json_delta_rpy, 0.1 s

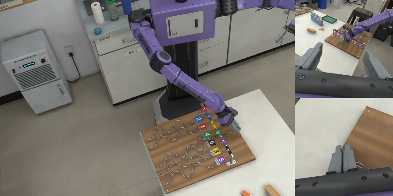R 625 163 47, 41 50 -76, 77 -64 0, 7. L 392 454 364, 57 -75 -35, -80 -60 -1, 94. Camera 1526 -239 1571, -62 -2 -78, 13 98 -12

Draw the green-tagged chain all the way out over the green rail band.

{"right": {"position": {"x": 0.4, "y": -2.8, "z": 8.7}, "grip": 0.00}}
